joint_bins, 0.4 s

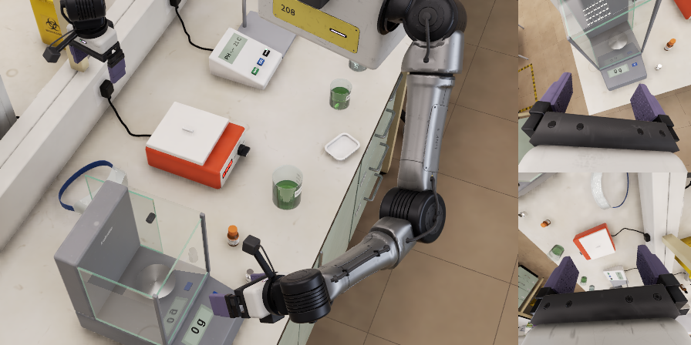R joints -28 129 8 130 104 -50 47, 375 -358 1327, 0 0 -100, 0 -100 0, 94. L joints 41 22 -18 76 77 -91 88, 617 183 1242, 8 -76 -64, -90 22 -37, 94. Torso joints 650. Base. Camera 1173 627 2527, -50 -35 -79, -57 82 0

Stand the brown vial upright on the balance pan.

128 128 128 129 128 128 128 255 127 128 128 129 128 128 129 255 128 133 129 124
